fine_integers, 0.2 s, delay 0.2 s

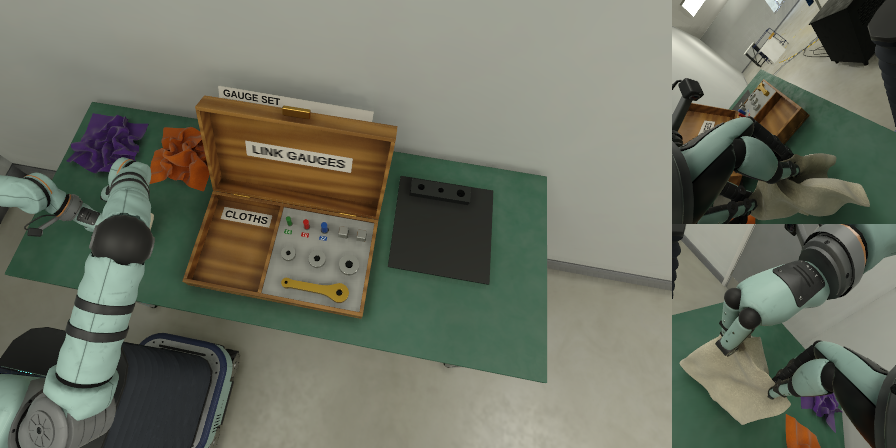R 507 -24 151, 0 0 -100, 0 100 0, 0, tips 13 31 106, 18 43 106, 3 42 107. L 427 -22 147, 1 -1 -100, 4 100 -1, 0, tips 12 -30 105, 17 -42 105, 5 -42 107. Base. Camera 200 -653 1107, 35 7 -93, 19 -98 0
50667,-2382,15086,-22,31390,46,0,1285,3142,10634,1765,4324,10581,339,4190,10681,42651,-2157,14697,704,31353,-106,0,1222,-2988,10532,1694,-4166,10530,478,-4217,10657,0,0,0

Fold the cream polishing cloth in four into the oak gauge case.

50417,-1878,18910,-6,31414,46,0,1676,6845,8940,1476,2204,9478,469,2933,9914,42279,-1824,18786,125,31417,-30,0,1506,-5297,9611,1623,-2683,9842,358,-3373,10177,1,19,0
